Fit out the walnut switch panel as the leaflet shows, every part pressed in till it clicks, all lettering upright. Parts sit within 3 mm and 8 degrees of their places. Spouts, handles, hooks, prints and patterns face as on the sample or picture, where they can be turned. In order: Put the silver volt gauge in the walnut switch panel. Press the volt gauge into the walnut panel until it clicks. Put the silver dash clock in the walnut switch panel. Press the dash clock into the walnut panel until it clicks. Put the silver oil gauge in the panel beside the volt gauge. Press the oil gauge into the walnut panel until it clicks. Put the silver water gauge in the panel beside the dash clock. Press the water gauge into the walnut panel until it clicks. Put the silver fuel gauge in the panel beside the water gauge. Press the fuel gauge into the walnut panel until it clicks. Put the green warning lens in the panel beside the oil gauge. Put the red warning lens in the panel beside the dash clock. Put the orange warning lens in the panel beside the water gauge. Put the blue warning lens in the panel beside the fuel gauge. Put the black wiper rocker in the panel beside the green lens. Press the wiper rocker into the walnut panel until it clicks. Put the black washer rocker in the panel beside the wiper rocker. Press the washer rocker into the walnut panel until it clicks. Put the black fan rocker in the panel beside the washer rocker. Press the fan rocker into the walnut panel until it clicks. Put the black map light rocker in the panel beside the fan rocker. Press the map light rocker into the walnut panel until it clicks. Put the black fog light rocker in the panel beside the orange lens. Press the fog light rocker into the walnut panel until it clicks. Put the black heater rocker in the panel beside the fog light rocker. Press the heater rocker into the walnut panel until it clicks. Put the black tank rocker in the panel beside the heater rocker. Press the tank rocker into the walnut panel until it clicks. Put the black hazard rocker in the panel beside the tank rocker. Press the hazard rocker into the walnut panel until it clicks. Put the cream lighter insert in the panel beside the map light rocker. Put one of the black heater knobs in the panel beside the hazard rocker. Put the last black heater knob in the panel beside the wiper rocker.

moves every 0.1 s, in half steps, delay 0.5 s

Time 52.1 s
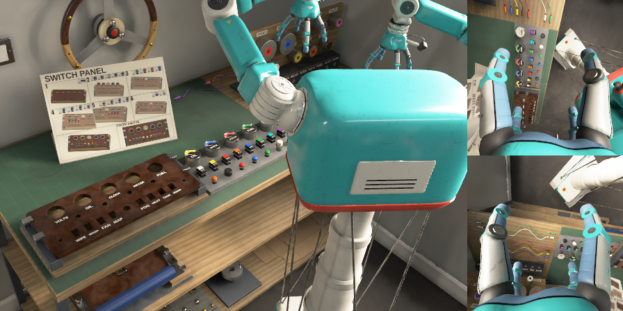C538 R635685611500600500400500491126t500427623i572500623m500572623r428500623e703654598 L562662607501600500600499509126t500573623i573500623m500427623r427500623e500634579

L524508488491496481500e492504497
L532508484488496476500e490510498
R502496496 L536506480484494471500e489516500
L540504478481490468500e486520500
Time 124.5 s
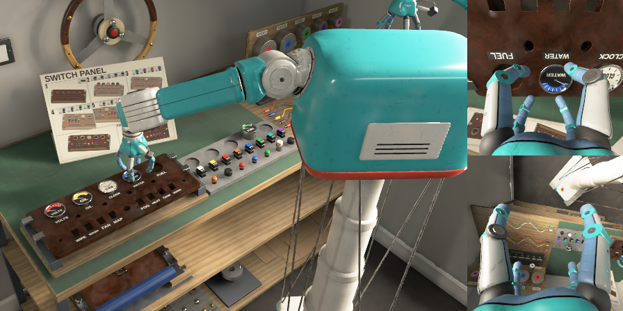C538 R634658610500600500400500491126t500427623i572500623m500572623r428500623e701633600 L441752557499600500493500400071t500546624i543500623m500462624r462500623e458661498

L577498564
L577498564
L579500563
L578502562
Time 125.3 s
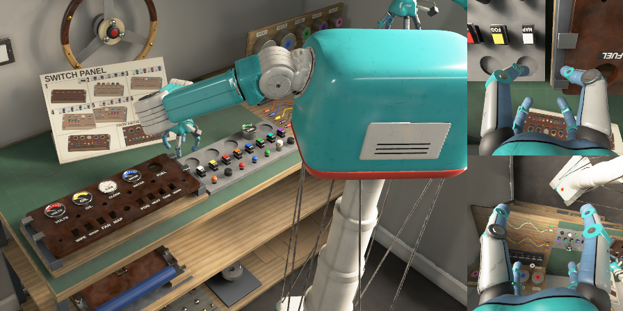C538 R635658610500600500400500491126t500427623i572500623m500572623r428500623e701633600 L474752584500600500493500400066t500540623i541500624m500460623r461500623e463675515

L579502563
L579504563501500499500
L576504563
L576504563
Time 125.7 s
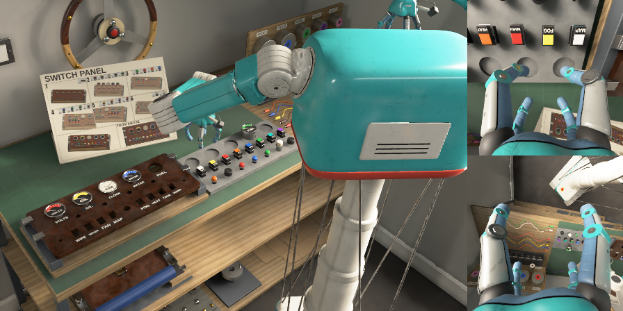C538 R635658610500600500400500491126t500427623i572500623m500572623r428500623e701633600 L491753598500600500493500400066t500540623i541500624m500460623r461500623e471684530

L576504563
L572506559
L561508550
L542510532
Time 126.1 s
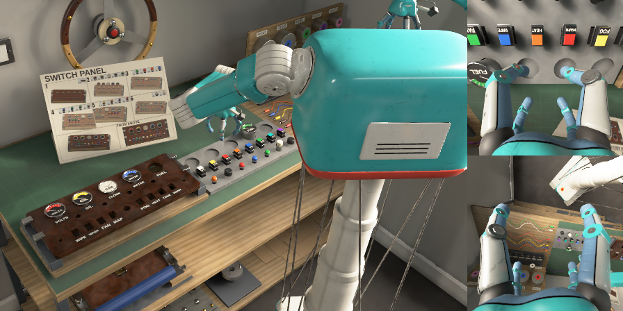C538 R635658611500600500400500491126t500427623i572500623m500572623r428500623e701633600 L508755612500600500493500400066t500540623i541500624m500460623r461500623e483689545

L518506513
L504502502
hold
hold
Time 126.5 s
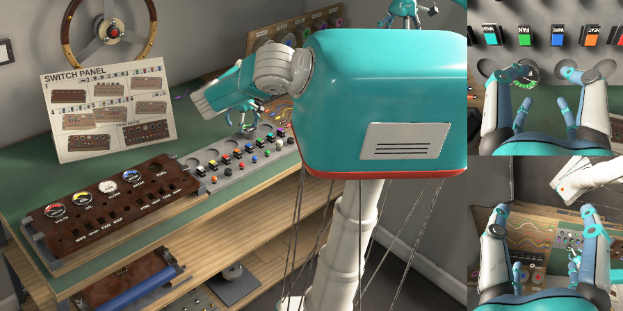C538 R635658611500600500400500491126t500427623i572500623m500572623r428500623e701633600 L525756626500600500493500400066t500540623i541500624m500460623r461500623e498690560

hold
L499510499
L497522497
L500524497
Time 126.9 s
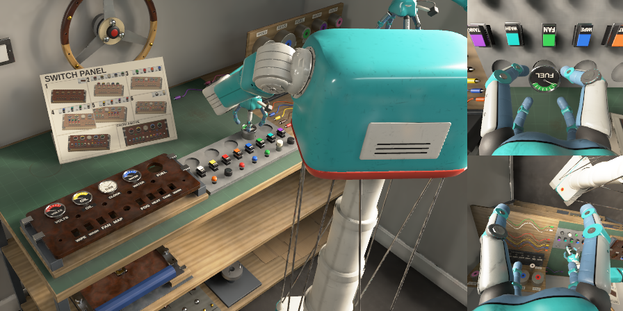C538 R635658611500600500400500491126t500427623i572500623m500572623r428500623e701633600 L530758631500600500493500400066t500540623i541500624m500460623r461500623e504690564

L500520497
L501510499
hold
hold
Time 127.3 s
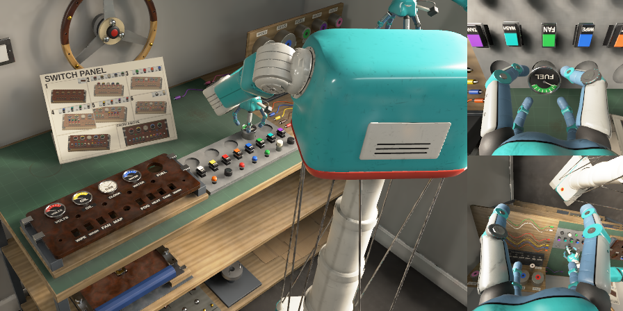C538 R635658611500600500400500491126t500427623i572500623m500572623r428500623e701633600 L530760631500600500493500400066t500540623i541500624m500460623r461500623e505690564

hold
Lt500495500i494500500m500505500r505500500
L501498499
Lt500495500m500505500r505500500
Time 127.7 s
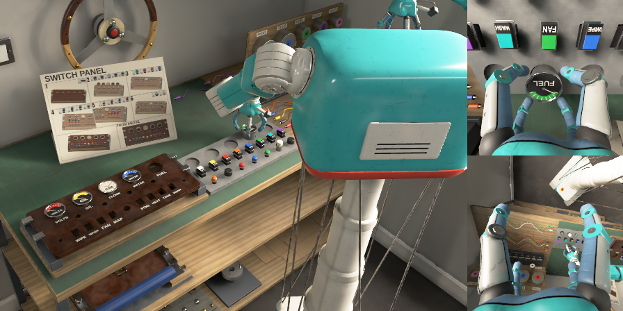C538 R635658611500600500400500491126t500427623i572500623m500572623r428500623e701633600 L530764631500600500493500400066t500540623i541500624m500460623r461500623e507691564

Lt500495500i494500500m500506500r505500500
Lt500495500i494500500m500506500r505500500
Lt500499500i499500500m500501500r502500500
Lt500493498i489500497m500511497r511500497
Lt500486495i479500492m500521492r521500492
Lt500480493i471500488m500529488r528500489
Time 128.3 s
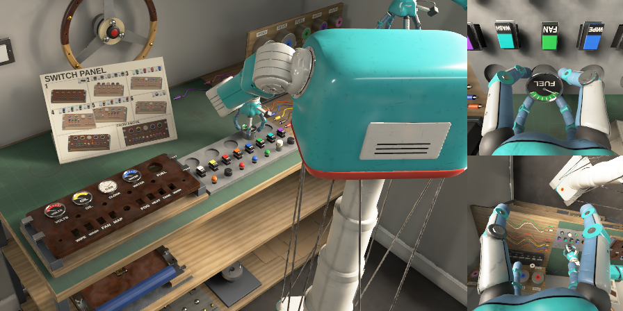C538 R635658611500600500400500491126t500427623i572500623m500572623r428500623e701633600 L530764631500600500493500400058t500535623i536500624m500464624r465500623e507691564

Lt500481493
L499488499m500527489r526500489
L499476499
L496458496
L490444490
L471440472
L450446453500502500500
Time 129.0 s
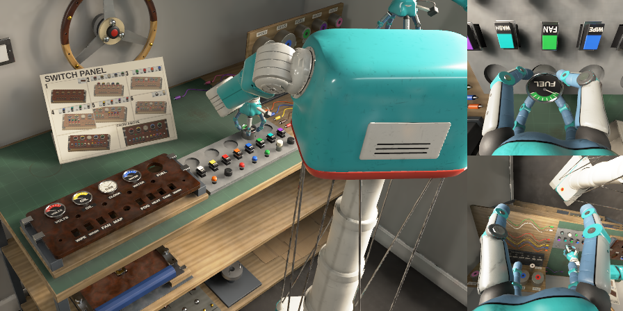C538 R635658611500600500400500491126t500427623i572500623m500572623r428500623e701633600 L530764631500600500493500400052t500532623i533500623m500467623r468500623e507691564

L434462439
L427478434500500500500e427490437
L425486433e430486434
L425488433
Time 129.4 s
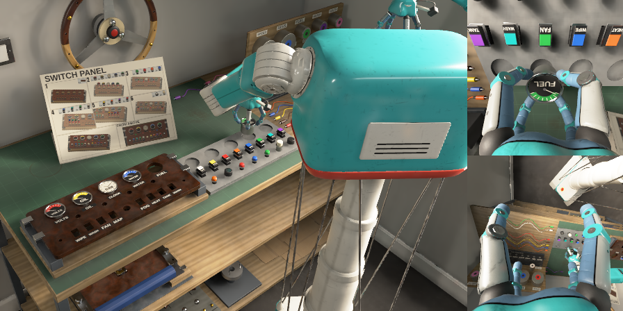C538 R635658611500600500400500491126t500427623i572500623m500572623r428500623e701633600 L529755629500600500493500400052t500532623i533500623m500467623r468500623e502690563

L425490433
L424488434
L424488434
L425488433
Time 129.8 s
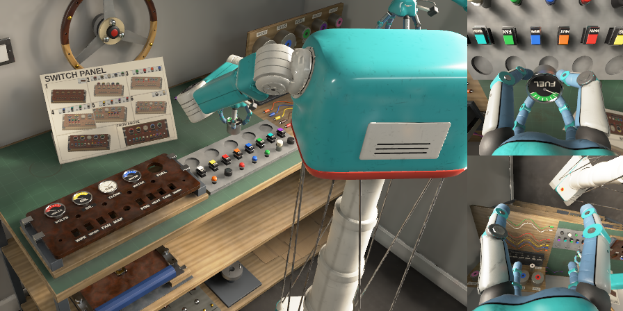C538 R634658610500600500400500491126t500427623i572500623m500572623r428500623e701633600 L514748617500600501492501400052t500532623i533500623m500467623r468500623e487688552

L425488433
L425490433
L425492433
L424492434
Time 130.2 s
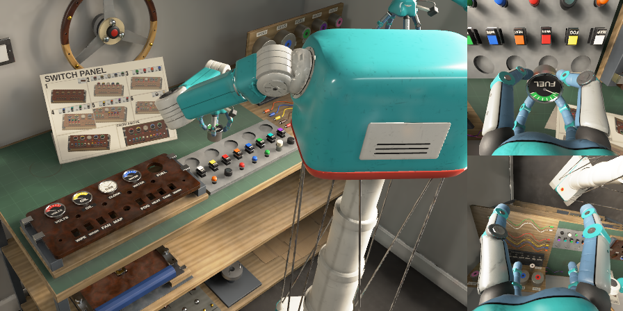C538 R634658610500600500400500491126t500427623i572500623m500572623r428500623e701633600 L495746600500600501493501400052t500532623i533500623m500467623r468500623e471682532

L425494436
L427496434
L425498433497498500500
L425502436
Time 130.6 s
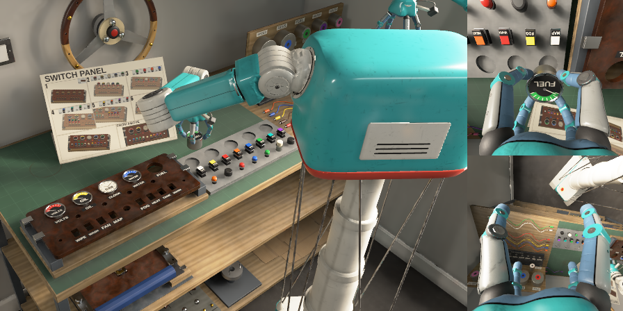C538 R635658610500600500400500491126t500427623i572500623m500572623r428500623e701633600 L480745588500600501493501400052t500532623i533500623m500467623r468500623e464676520

L441510449500500500500
L459516462
L478512480
L492504494
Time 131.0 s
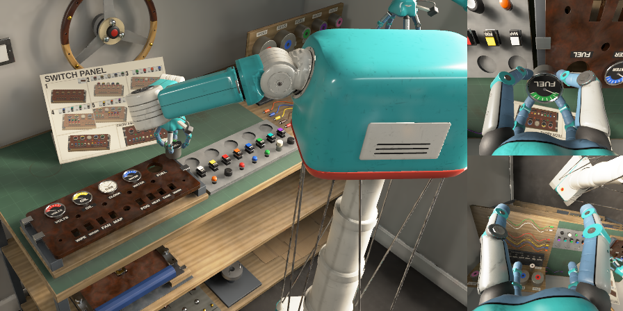C538 R635658610500600500400500491126t500427623i572500623m500572623r428500623e701633600 L463744573500600501493501400052t500532623i533500623m500467623r468500623e459666506

hold
L501498499
hold
hold
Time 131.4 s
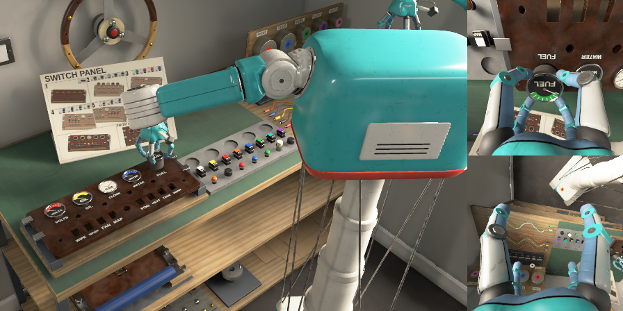C538 R634658610500600500400500491126t500427623i572500623m500572623r428500623e701633600 L452747563500600500493500400052t500532623i533500623m500467623r468500623e458660499

L501498501
L503500503501500499500
L501504501
L501506499
L501506499
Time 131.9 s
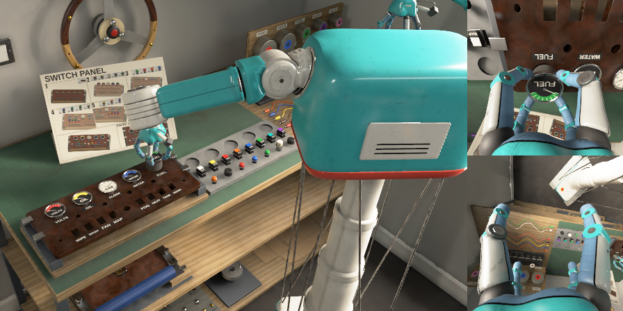C538 R635658610500600500400500491126t500427623i572500623m500572623r428500623e701633600 L451748563500600500493500400052t500532623i533500623m500467623r468500623e458660499

L500506500
L501504499
hold
L501498499
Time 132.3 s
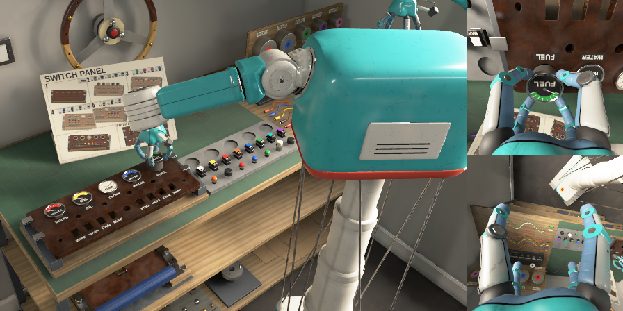C538 R635658610500600500400500491126t500427623i572500623m500572623r428500623e701633600 L452749563501600501493501400052t500532623i533500623m500467623r468500623e458661499

hold
L500500500
L500514500
L501526499
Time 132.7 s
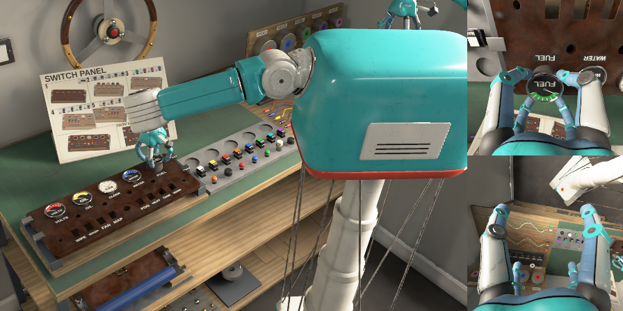C538 R634658610500600500400500491126t500427623i572500623m500572623r428500623e701633600 L452750563501600501493501400052t500532623i533500623m500467623r468500623e459663499

L501526499
L500516500
L500508500
L501500499
hold
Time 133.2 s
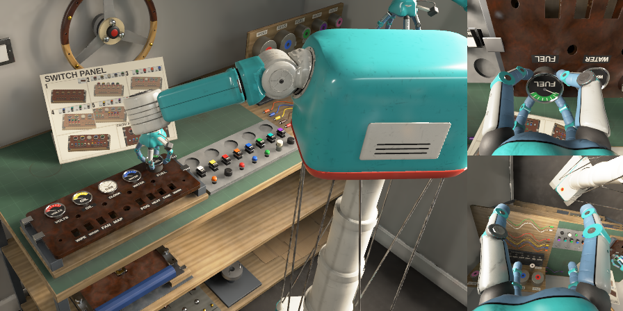C538 R635658610500600500400500491126t500427623i572500623m500572623r428500623e701633600 L452753563501600500493500400052t500532623i533500623m500467623r468500623e459664499

hold
Lt500486495i479500493m500521493r520500493
Lt500495498i493500498m500507498r507500498
L500494500t500501500i501500500m500499500r499500500
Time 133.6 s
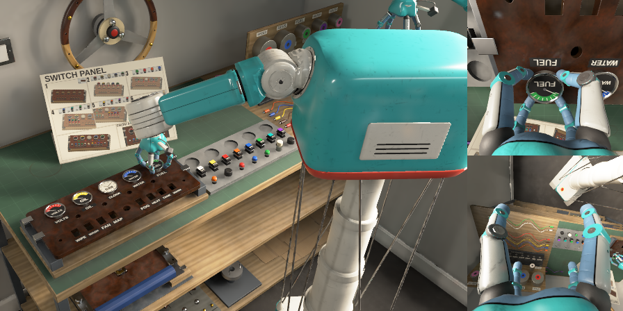C538 R635658610500600500400500491126t500427623i572500623m500572623r428500623e701633600 L452757563501600500493501400052t500532623i533500623m500467623r468500623e460667500

Lt500502500i502500500m500498500r498500500
L500486500t500503500i503500500m500497500r497500500
L501478499t500503500i503500500m500497500r497500500
L500480497i503500500r497500500
L500488497t500502500m500498500
hold
L500496500r499500500
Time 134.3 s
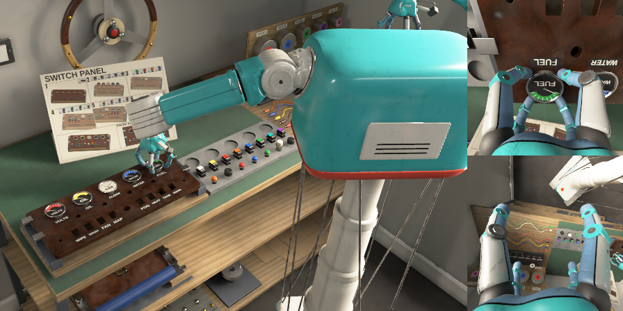C538 R635658610500600500400500491126t500427623i572500623m500572623r428500623e701633600 L452756563501600501493501400057t500535623i535500623m500465623r466500623e460667500

hold
hold
L499502499t500496500i496500500m500504500r504500500
L497506500t500488500i488500500m500512500r512500500
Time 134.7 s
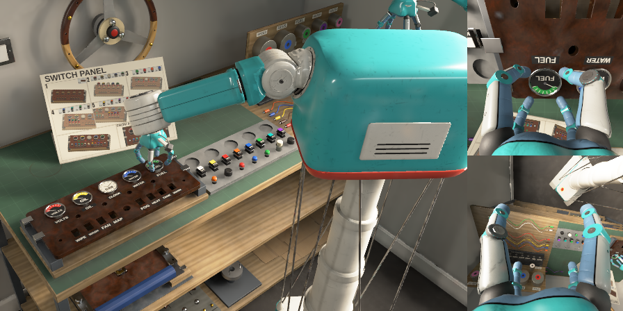C538 R635658610500600500400500491126t500427623i572500623m500572623r428500623e701633600 L452753563501600501493501400062t500537623i538500623m500462623r463500623e459665500

L499506499i488500500m500512500
L499502499t500497499i495500499m500505499r505500499
L500502497t500490496i483500494m500516494r516500494
Lt500498500i496500499m500504499r504500499
L501500499t500490497i485500495m500514495r514500495
L500502500t500502502i504500503m500496503r496500503
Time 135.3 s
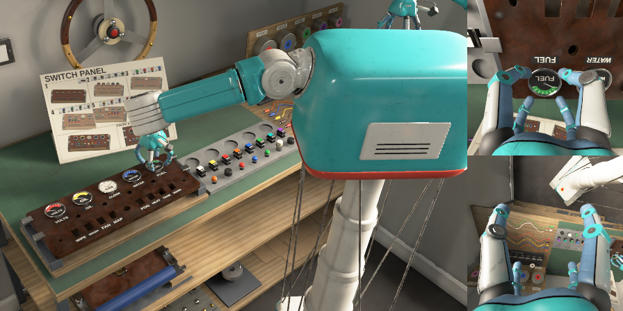C538 R635658610500600500400500491126t500427623i572500623m500572623r428500623e701633600 L451754563501600501493501400054t500533623i534500623m500466623r466500623e460665500

L500504500t500497499i495500499m500505499r505500499
L501508499t500505502i508500503m500493503r493500503
L500518497t500505502i507500502m500494502r494500502
L500526497t500505503i509500503m500492503r492500503
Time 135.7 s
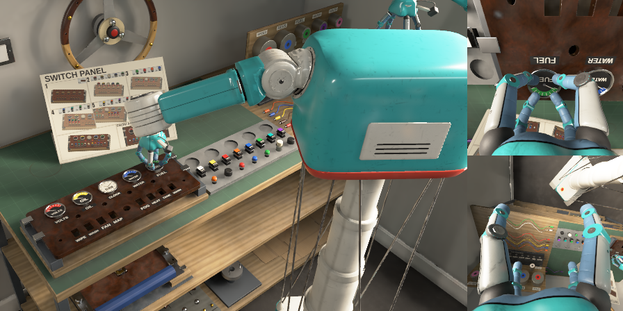C538 R635658610500600500400500491126t500427623i572500623m500572623r428500623e701633600 L451755563501600501493501400030t500523621i520500620m500480620r480500620e460666500

L500532497t500506504i510500504m500491504r491500504
L500538497t500507504i511500504m500489504r490500504
L500540497t500508505i512500504m500489504r488500504
L494502503500500500500t500509505i513500504m500487504r487500504
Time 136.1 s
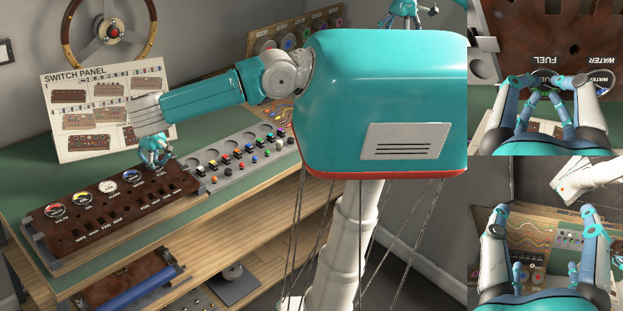C538 R635658610499600500400499491126t500427623i572500623m500572623r428500623e701633600 L451755564500600501493501400026t500521621i518500621m500482621r482500621e460666500

L493504504i515500504m500486504r486500504
Lt500508503m500489503
Li504500501m500495501r502500499
Lt500503501m500504499r506500499
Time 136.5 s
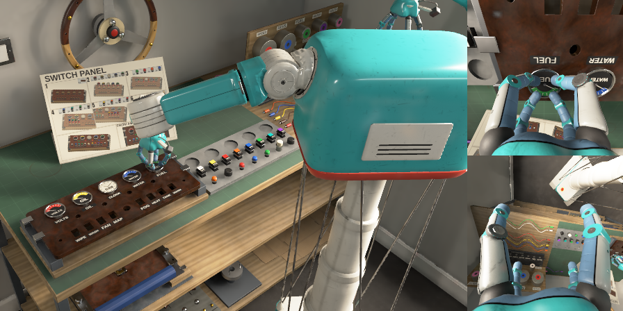C538 R636658610499600500400499491126t500427623i572500623m500572623r428500623e701633600 L451755564500600500493500400027t500521621i519500621m500481621r481500621e460667501

L500510494i501500501m500507498r506500499
L500508494t500502500i500500501
L500506494t500501500i499500500
L500504494i498500500
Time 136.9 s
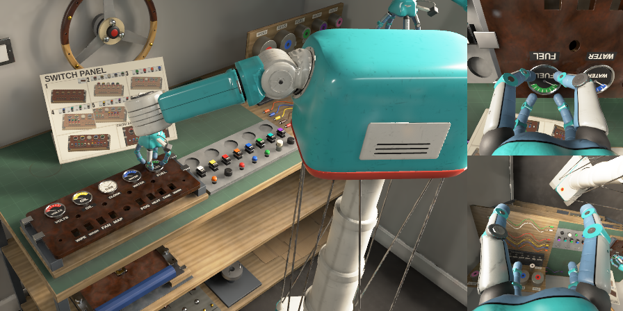C538 R635658610499600500400500491126t500427623i572500623m500572623r428500623e701633600 L450754565500600500493499400045t500528625i529500624m500469625r469500625e460667501

L502502496500500500500i497500500m500501500
L502500496t500499500i496500500
L502498496t500502500i498500500m500499500r498500500
L503494494m500498500
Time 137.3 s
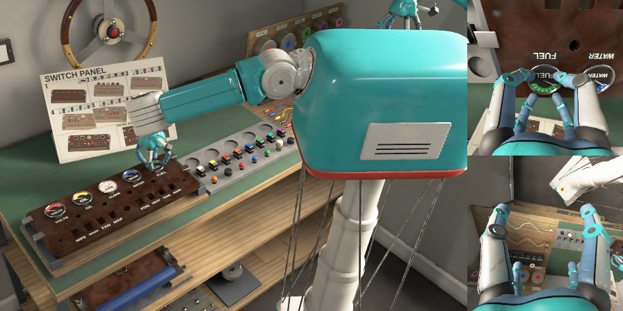C538 R635658610499600500400499491126t500427623i572500623m500572623r428500623e701633600 L450754565500600500493500400041t500528624i530500624m500473624r474500624e460666501

L513486499t500500499
L531478506i500500499
L555478517
L577486529
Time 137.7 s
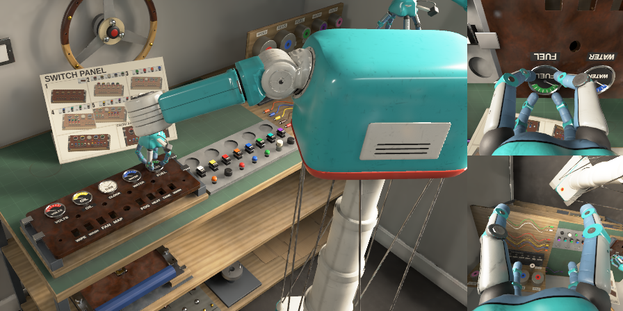C538 R635658610500600500400500491126t500427623i572500623m500572623r428500623e701633600 L451754564500600500493500400040t500527624i528500624m500475623r474500624e460666501

L591496535
L597500538
L597502538
L597502538
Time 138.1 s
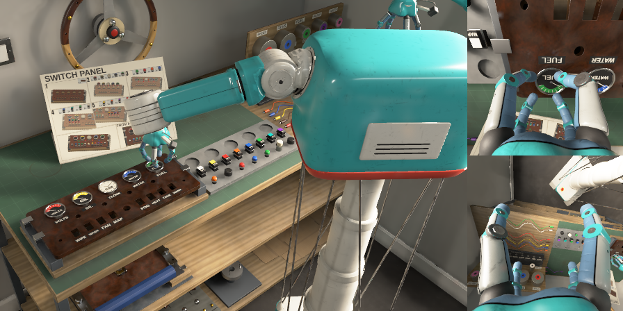C538 R635658610500600500400500491126t500427623i572500623m500572623r428500623e701633600 L456751565500600500493500400042t500528623i527500623m500473623r473500624e459665500

L595504537
L597506535
L597508535
L595508537
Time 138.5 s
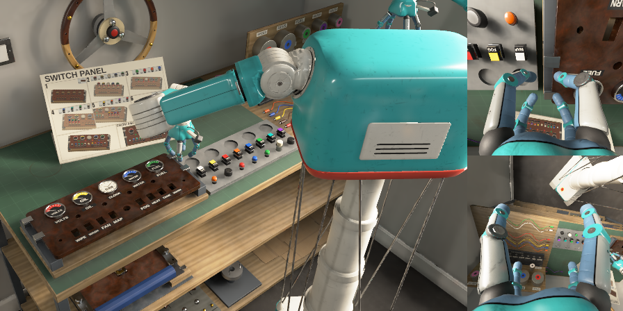C538 R635658610500600500400500491126t500427623i572500623m500572623r428500623e701633600 L475751573500600500493500400042t500528623i527500623m500473623r473500624e461671506

L595506537
L595506537
L592508536
L595508537
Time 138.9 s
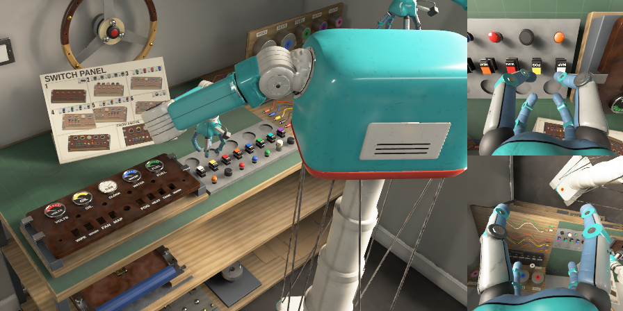C538 R635658610500600500400500491126t500427623i572500623m500572623r428500623e701633600 L497753582500600500493500400042t500528623i527500623m500473623r473500624e467682515

L595508537
L595510537
L585514532
L567520524
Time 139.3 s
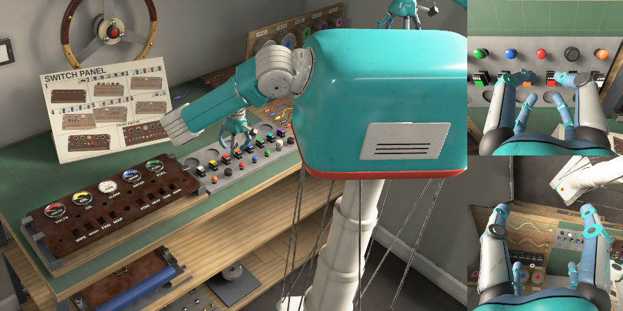C538 R635658610500600500400500491126t500427623i572500623m500572623r428500623e701633600 L518755590500600500493500400042t500528623i527500623m500473623r473500624e477692528

L542520515
L517512503
L503504500
hold
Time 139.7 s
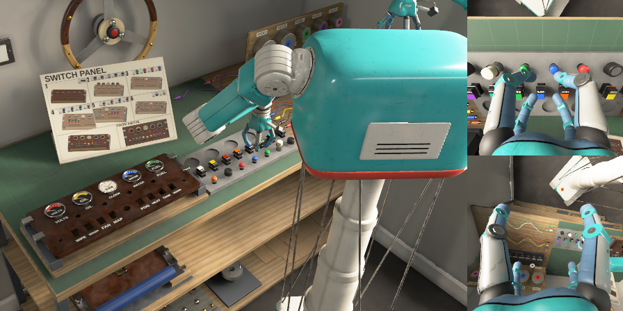C538 R635658611500600500400500491126t500427623i572500623m500572623r428500623e701633600 L539757599500600499493499400042t500528623i527500623m500473623r473500624e492699541

hold
hold
L497510500t500495500i495500500m500506500r506500500
L496524501501500499500
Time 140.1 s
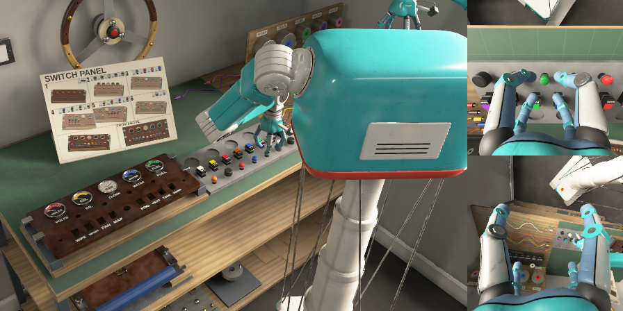C538 R635658611500600500400500491126t500427623i572500623m500572623r428500623e701633600 L547761602500600499493499400042t500528623i527500623m500473623r473500624e500702546

L497526500t500495500i495500500m500506500r506500500
L500520500t500496499i496500499m500505498r506500498
L500510500t500489495i485500493m500515493r516500492
Lt500499500i499500500m500501500r500500499
L500498497m500496502r496500502
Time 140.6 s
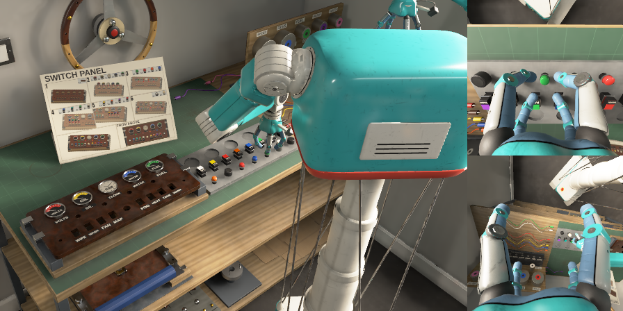C538 R635658610500600500400500491126t500427623i572500623m500572623r428500623e701633600 L546763602500600500493500400040t500527623i526500623m500474623r474500624e501702546

Lm500493503
Lt500498501i499500502m500501502r501500502
L501498499t500496500i496500500m500504500r504500500
L501500499t500495500i495500500m500505500r505500500
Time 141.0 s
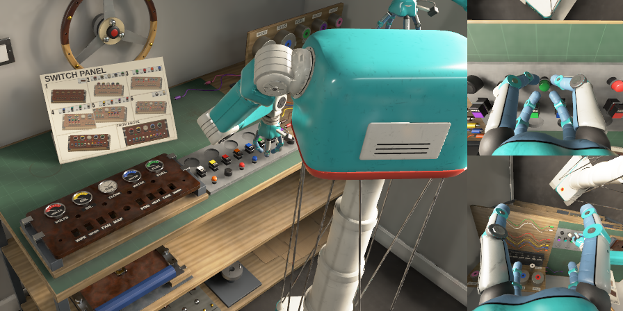C538 R635658610500600500400500491126t500427623i572500623m500572623r428500623e701633600 L546767602500600500493500400023t500519622i518500621m500483621r483500621e502703545

Lt500495500i495500500m500506500r505500500
Lt500495500i495500500m500505500r505500500
Lt500495500i495500500m500506500r505500500
Lt500500499i499500500m500501500
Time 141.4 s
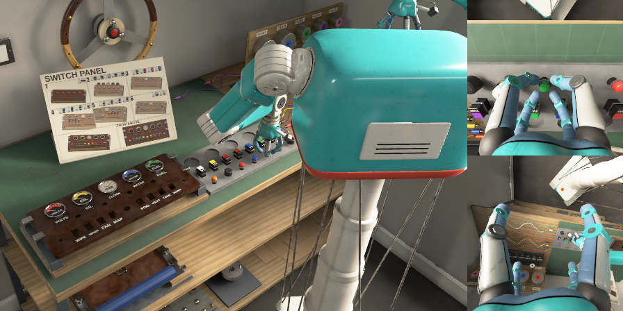C538 R635658610500600500400500491126t500427623i572500623m500572623r428500623e701633600 L546768602500600500493500400024t500519623i519500623m500481624r481500623e502703545

Lt500496497i493500496m500508496r507500496
Lt500491495i487500493m500514492r513500493
L500490497t500488494i483500490m500518489r516500490
L500478497m500517490
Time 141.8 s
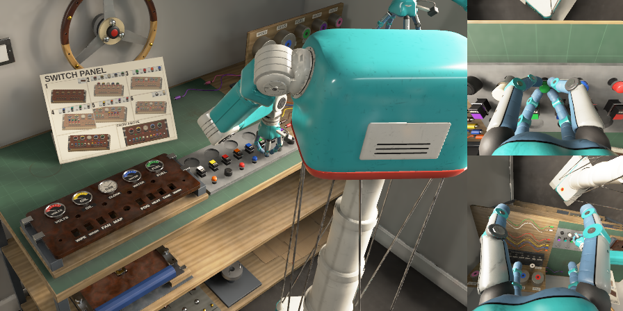C538 R635658610500600500400500491126t500427623i572500623m500572623r428500623e701633600 L546768602500600500493500400015t500514623i515500623m500486624r486500623e502703545

L496458496
L489440491
L462436475
L439444456
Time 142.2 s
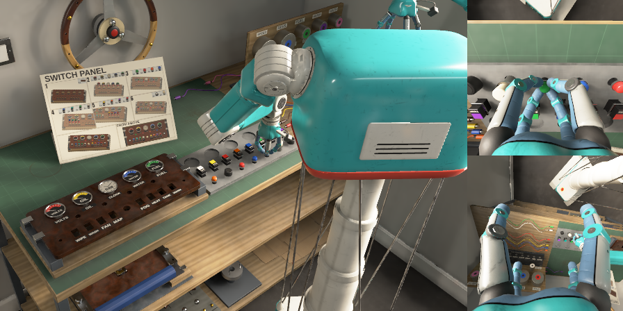C538 R635658611500600500400500491126t500427623i572500623m500572623r428500623e701633600 L546768602500600500493500400012t500513623i513500623m500487623r488500623e502703545

L422462444
L415478440
L413486437
L413488437
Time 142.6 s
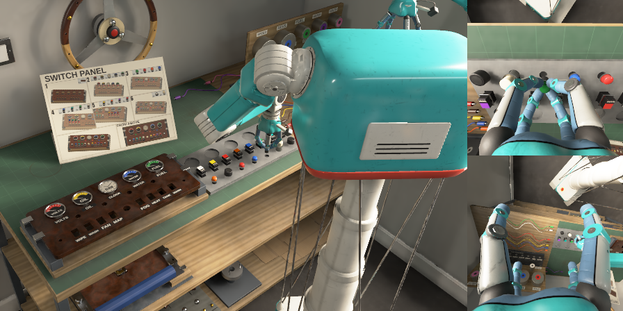C538 R635658611500600500400500491126t500427623i572500623m500572623r428500623e701633600 L545760601500600500493500400011t500512623i513500623m500488623r489500622e499701545

L414488438
L413488440
L411488438
L413488440
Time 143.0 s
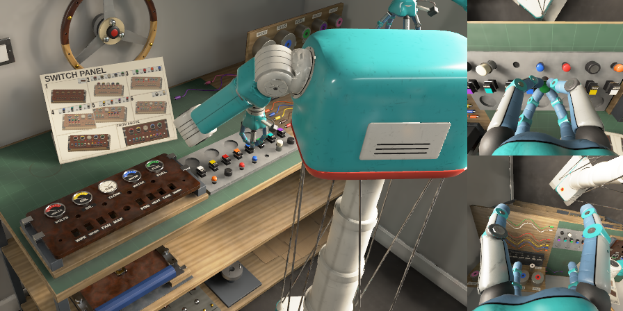C538 R634658610500600500400500491126t500427623i572500623m500572623r428500623e701633600 L529751590501600500493500400011t500512623i513500623m500488623r489500622e484697533

L414488438
L414490438
L413494440
L413496440
